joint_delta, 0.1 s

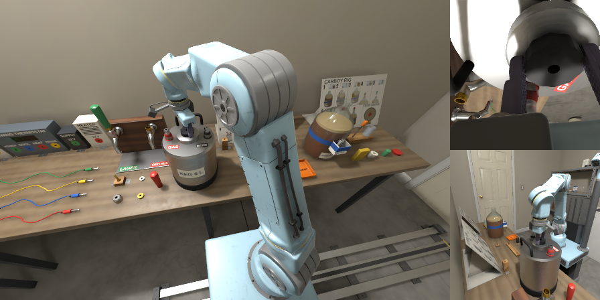R joints -31 22 -5 87 -23 85 69, 507 229 260, 0 -1 -100, -93 -38 0, 48. Torso joints 396. Camera 19 170 633, 67 -13 -73, -19 -98 0

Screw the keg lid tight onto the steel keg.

R499499499502501499506490
